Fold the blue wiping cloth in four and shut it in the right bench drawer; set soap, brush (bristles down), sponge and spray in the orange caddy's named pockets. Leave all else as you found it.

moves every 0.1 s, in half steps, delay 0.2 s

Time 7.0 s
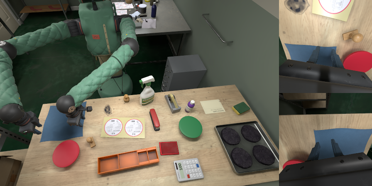C555 R350700322501600500470500595038e286636434 L411697332500600501499501400037e481636439

R500510484498512500500 L487518483498490500500
R501500496498504500500 L497502497498496500500
hold
R502496502
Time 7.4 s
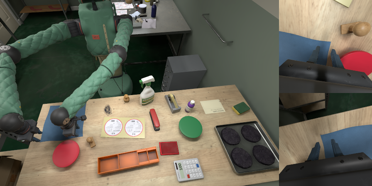C555 R349706315500600500486500599038e292640430 L404706323500600501513501401037e464645437

hold
hold
hold
hold
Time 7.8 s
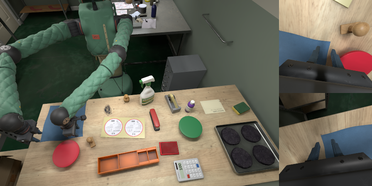C555 R349706315500600500486500599038e292640430 L404706323500600500513500401037e464645437

R503492505
R505490507
hold
R501496504
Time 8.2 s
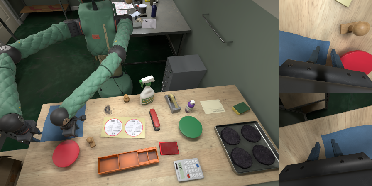C555 R349706315500600500486500599038e292640430 L404706323500600500513500401037e464645436

hold
L503498507
R502498502 L503500507
R501512504 L507512508
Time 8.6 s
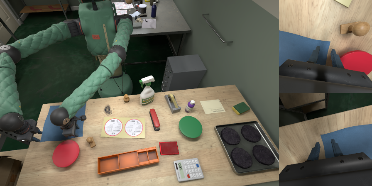C555 R349706315500600500486500599038e292640430 L404706323500600500513500401037e463645436

R499530504 L507530508
R497540503 L507540506
R500538502 L505538505
R502528502 L505526505
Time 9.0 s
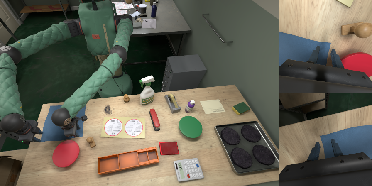C555 R349709315500600500486500599038e291641430 L404710323500600500513500401037e465647436

R501518504 L505518507
R501506504 L505508507
hold
hold
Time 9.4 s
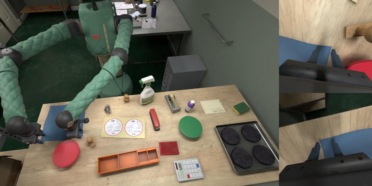C555 R348716315500600500486500599037e291645429 L405716323500600500513500401037e466650436

R502506500500500500463 L502506502500500500490
L502506502498500500490
L503506503498500500490
L503506503500500500490
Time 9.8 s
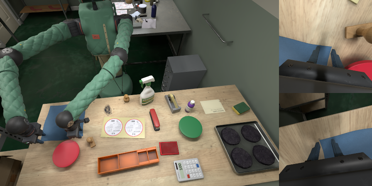C555 R348716315500600500486500599038e292645429 L405716324500600501513501401038e465650436

L503506503500500500490
L503506503498500500490
L503506503498500500491
L503506503498500500491
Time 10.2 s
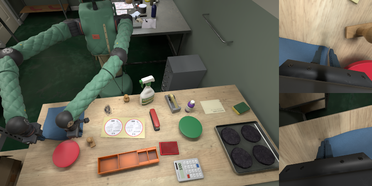C555 R348716315500600500486500599002e292645429 L405716324500600501513501401018e465651436

L503506503498500500491
L503506503500500500493
L503506503500500500495
hold
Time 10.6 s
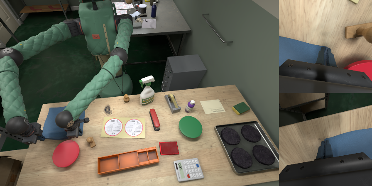C555 R348716315500600500486500599002e292645429 L405716324500600500513500401007e465651436

hold
hold
hold
hold
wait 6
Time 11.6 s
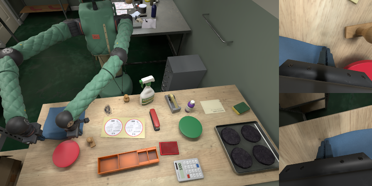C555 R348716315500600500486500599002e292645429 L405716323500600500513500401003e465650436

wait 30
R500486520492500500500 L500488520492500498500
R496468538484500499500e453482527 L498468538482500498500e556456506
R494444556476500497500 L496444556476500497500
R496426567472500496500 L496428567472500498500
R493428568470500495500 L493428570470500497500
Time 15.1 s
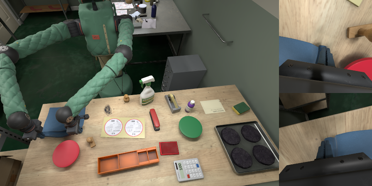C555 R348713319501600492486508599002e285642433 L404713328501600492513492401003e474644437

R492440566470502495500 L493438568470500497500
R492462566468500495500 L491458568468500495500
R493482568466500495500 L493480568466500495500
R493502570466500495500e434516557 L492502572466500497500
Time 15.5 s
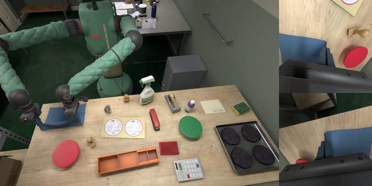C555 R346699336504594467487533593002e261636451 L402699344505594467513467407003e493620445

R493518570466500497500 L494518572466500497500
R495532569466500497500 L493534570466500497500
R494542566466500495500 L492540566468500495500
R494540562468500495500 L492540562470500495500
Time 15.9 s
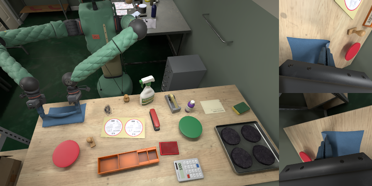C555 R344701349506584446488554583002e249638462 L400701357507584446511446417003e497611450

R494532556470500495500 L493532558472500496500e475498494
R497522551474498496500 L497524553474500496500e473502492
R498512545480498498500 L497512542480500498500e477504493
R500504527488500499500 L501504525488500499500e483510492
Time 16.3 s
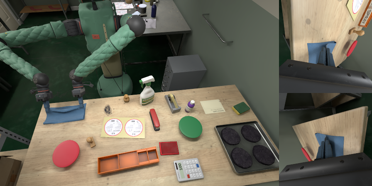C555 R342710361509569429491572569002e238648473 L398710370509570429509428431003e495606451

L502498509e490514492
hold
hold
hold
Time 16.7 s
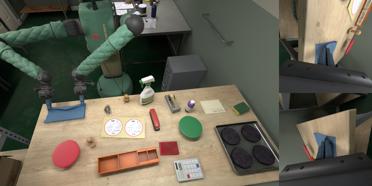C555 R342711366510564424491577563002e235652477 L398711374510564424509423437003e493606451

hold
hold
L503496503
R502496502
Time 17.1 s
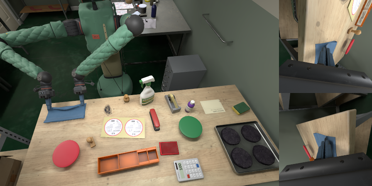C555 R342711366510564424491577564002e234652478 L398711374510564424509423436003e493606451

hold
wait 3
R502496502500500500540 L502496502500498500540
L502496502500498500540
L502498502500500500540
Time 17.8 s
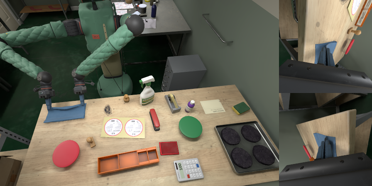C555 R342711366510564424491577564002e234652478 L398711374510564424509423436003e493606451

L502498502500500500520
hold
hold
R500494510 L499494512
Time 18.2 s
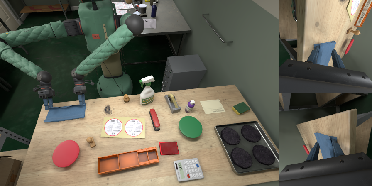C555 R342710366510564424491577563042e234652478 L398710374510564424509423437043e493605451

R498480528 L496480528
R502468535503494505500 L501460543500500498500
R512462531506482510500 L512440556503496497500e503458523
R520470519510474512500 L531434562506492493500
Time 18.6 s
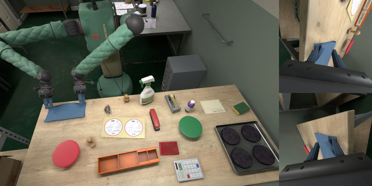C555 R342709368510564424491577564042e233652480 L398709376511564424509424436044e493604452

R523482505511472515500e516474481 L547434566508488490500
R528488496513470517500 L561452569509486488500
R526490493513470517500 L568478574509486488500
R524492495513470515500 L567508576507486487500e513484517
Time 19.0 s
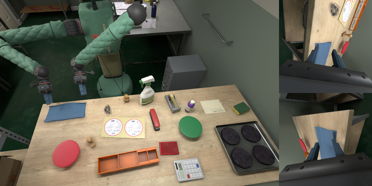C555 R345704372516570430474571565042e233648481 L403696389517566427508425434044e497592460

R524490495513470515500 L562532571503488488500e499496504
R523492497513470515500 L545556547496490491500e483518482
R523494497511470515500 L526578514487494495500e462546457
R526496495511470515500 L510594492479498495500
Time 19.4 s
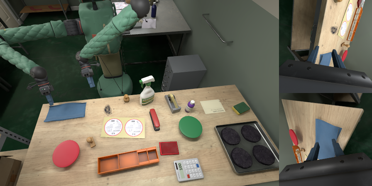C555 R350702370522579443449559562042e238642475 L418698405531566432508427433044e500587465

R524496493513470517500 L503596484476500497500
R524498495513470517500e537476461 L503592486476500497500e443580442
R525496497513470515500 L505592487476500497500e438584445
R523496499513470515500 L503580488478500497500e443578453
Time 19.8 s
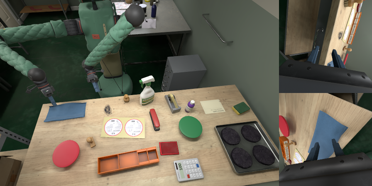C555 R355702368524587456429546553042e244637468 L420718403534554423507417444044e489601453

R523498499513470517500 L502566492482500498500
R523500497511472517500 L501540496488500499500
R523500497511470515500 L502520498
R523502497513470515500
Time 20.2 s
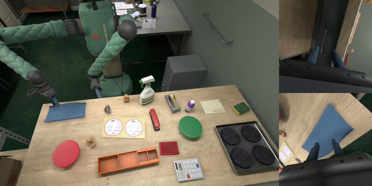C555 R360702367521593469414533539042e251633461 L420735400535542416505410457044e480614446

R521502496513470517500
R522502495511470517500
R520502494511470515500e553492456
R519504496513470515500
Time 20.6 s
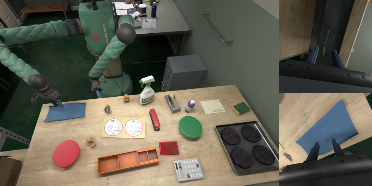C555 R364703366517597481405521523042e258631456 L420736400535541416505409458044e480615445

R519504496513470517500
R521504496511470517500
R519504496511472515500
R513502497510478512500
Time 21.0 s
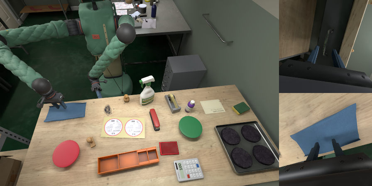C555 R368705364508599493400508502042e267629448 L420736400535541416505409458044e480614445

R508498500
hold
hold
hold
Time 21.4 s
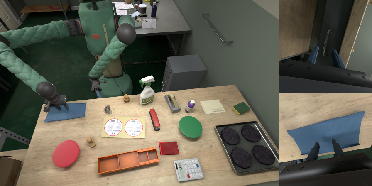C555 R371706363500600500401500487042e274628443 L420736400535541416505409458044e480614445

hold
hold
hold
R502498502 L502498502
hold
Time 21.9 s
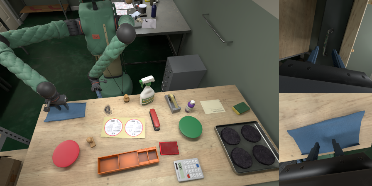C555 R371706363500600500401500487042e274628443 L420736400535541416505409458044e480614445

L502498500
hold
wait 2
R498510491500498502518 L509506486
R495524485 L518514467
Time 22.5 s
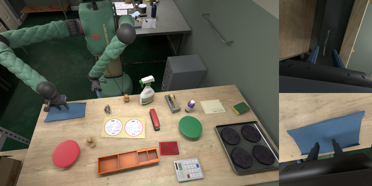C555 R371706363500600500401500487042e274628443 L420736400535541416505409458044e480615445

R498536489500500500500e516520483 L522520456
R500536498 L520520455
R502530502 L519520459
R501520504 L516516463e502524492
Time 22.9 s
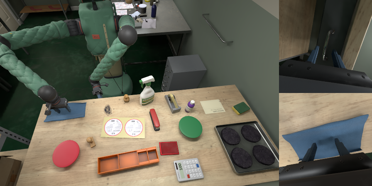C555 R370712361500600500401500486060e276630442 L424740392535541416505409458044e482617445

R501508504 L511508478
hold
hold
R502502502
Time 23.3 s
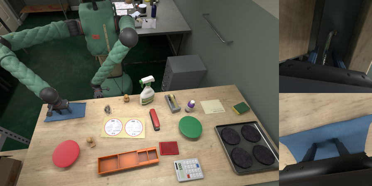C555 R370716361500600500401500486060e276632441 L427743385535541416505409458044e483620444

R502502502500500500490 L502498502500500500460
R502502502500500500490 L502496502500500500460
R502502502500500500490 L502496502500500500460
R502502502500500500490 L500498502500500500473
R502502502500500500490
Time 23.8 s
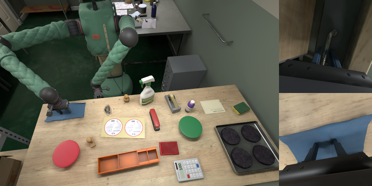C555 R370716361500600500401500486051e276632441 L427743385535541416505409458011e484620444

R502502502500500500490
R502502502500500500490 L502498502
R502502502500500500490
R502502502500500500490
